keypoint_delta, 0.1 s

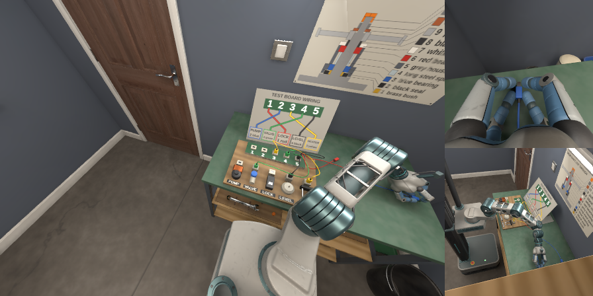R 898 676 244, 74 53 -41, -67 60 -43, 23, tips 0 -21 158, 21 0 157, 0 22 158, -21 0 158. Base. Head 20 52. Camera 705, 0 79 61, 100 0 0

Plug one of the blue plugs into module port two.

R500500500488510494510490508t500502498i496500497m500494497r507500496 B500500500
